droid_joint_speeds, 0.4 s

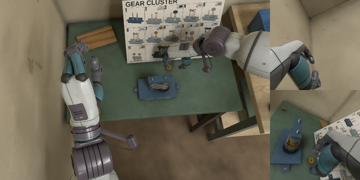R joints 83 41 -97 83 92 -38 -16, 749 -126 927, -1 0 -100, 58 81 0, 38, tips 22 27 154, 33 85 155, 9 86 154. L joints 23 15 -2 135 1 -34 34, 643 194 1386, 95 -28 -15, -22 -23 -95, 14, tips 24 -34 133, 26 -83 135, 9 -54 93. Torso joints 568. Camera 369 153 1849, 32 -8 -95, -26 -97 -1

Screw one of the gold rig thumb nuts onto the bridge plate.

[-0.08, -0.03, 0.10, -0.16, 0.29, -0.12, -0.56, 0.70, -0.002, 0.005, 0.000, 0.000, 0.003, 0.001, 0.000, 0.003, 0.001, -0.01, 0.00, 0.00, 0.00, 0.00, 0.00, 0.00, 0.88, 0.000, 0.000, 0.000, 0.000, 0.000, 0.000, 0.000, 0.000, 0.000, 0.002]
